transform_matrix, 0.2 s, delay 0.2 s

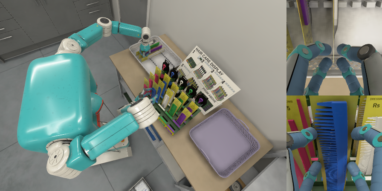R 456 29 203, 90 42 -10, 23 -66 -71, 62, tips 0 -38 123, 38 0 123, 0 37 122, -37 0 123. L 519 478 77, 1 -1 -100, 91 -42 1, 15, tips 0 14 123, 14 0 123, 0 -14 123, -14 0 123. Base. Camera 276 -353 981, 14 44 -89, 97 -23 4
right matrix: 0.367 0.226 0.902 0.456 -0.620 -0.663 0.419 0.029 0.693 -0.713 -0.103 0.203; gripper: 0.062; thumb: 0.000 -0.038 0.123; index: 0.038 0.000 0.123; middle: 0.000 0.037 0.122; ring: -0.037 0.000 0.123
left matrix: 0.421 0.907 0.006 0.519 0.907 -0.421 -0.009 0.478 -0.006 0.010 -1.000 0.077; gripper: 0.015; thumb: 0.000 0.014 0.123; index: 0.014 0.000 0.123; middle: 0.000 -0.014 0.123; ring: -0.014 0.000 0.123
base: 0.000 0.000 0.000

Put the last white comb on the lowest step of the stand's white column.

right matrix: 0.388 0.205 0.899 0.453 -0.615 -0.668 0.418 0.028 0.686 -0.715 -0.133 0.198; gripper: 0.047; thumb: 0.000 -0.017 0.116; index: 0.005 0.000 0.110; middle: 0.000 0.007 0.111; ring: -0.006 0.000 0.111
left matrix: 0.421 0.907 0.005 0.514 0.907 -0.421 -0.009 0.476 -0.006 0.009 -1.000 0.068
